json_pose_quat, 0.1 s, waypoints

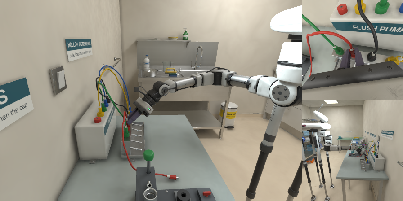R 858 -161 959, 72 30 -63, 38 -93 0, 14. Base. Camera 805 550 1325, -7 -94 -35, -100 7 1
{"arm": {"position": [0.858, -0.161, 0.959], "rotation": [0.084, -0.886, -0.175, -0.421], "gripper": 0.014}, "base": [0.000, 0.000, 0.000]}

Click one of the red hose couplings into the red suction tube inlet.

{"arm": {"position": [0.859, -0.162, 0.937], "rotation": [0.083, -0.890, -0.176, -0.413], "gripper": 0.000}}
